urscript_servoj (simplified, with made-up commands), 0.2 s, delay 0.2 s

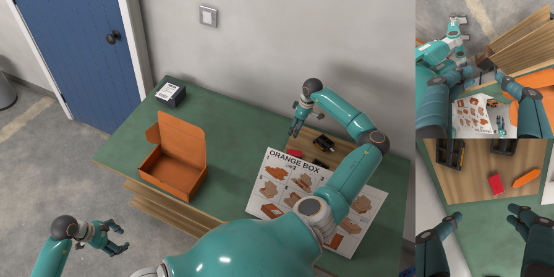R joints 84 92 -61 82 -83 86 64, 517 -502 158, 4 -2 -100, -62 79 -4, 81, tips 0 -50 145, 12 49 147, -12 48 147. L joints 0 73 30 131 -74 87 35, 304 308 131, 1 -50 -87, 100 0 2, 36, tips 0 27 146, 12 -26 146, -12 -26 146. Torso joints 416. Base. Camera -144 170 1161, 58 -22 -79, -35 -94 1
right: servoj([1.4629, 1.6061, -1.0597, 1.4289, -1.4534, 1.5080, 1.1099])
right: rq_move(91)
right: set_thumb([0.000, -0.050, 0.145])
right: set_index([0.012, 0.049, 0.147])
right: set_middle([-0.012, 0.048, 0.147])
left: servoj([-0.0043, 1.2815, 0.5158, 2.2903, -1.2829, 1.5152, 0.6133])
left: rq_move(182)
left: set_thumb([0.000, 0.027, 0.146])
left: set_index([0.012, -0.026, 0.146])
left: set_middle([-0.012, -0.026, 0.146])
set_torso([0.416])
set_base([0.000, 0.000, 0.0000])

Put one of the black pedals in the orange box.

right: servoj([1.3310, 1.6109, -1.0819, 1.0971, -1.3867, 1.4501, 0.9890])
right: rq_move(89)
right: set_middle([-0.012, 0.049, 0.147])
left: servoj([-0.0037, 1.2822, 0.5142, 2.2897, -1.2832, 1.5151, 0.6131])
left: rq_move(183)
left: set_thumb([0.000, 0.028, 0.146])
left: set_index([0.012, -0.025, 0.146])
left: set_middle([-0.012, -0.025, 0.147])
set_base([0.000, 0.000, -0.0001])
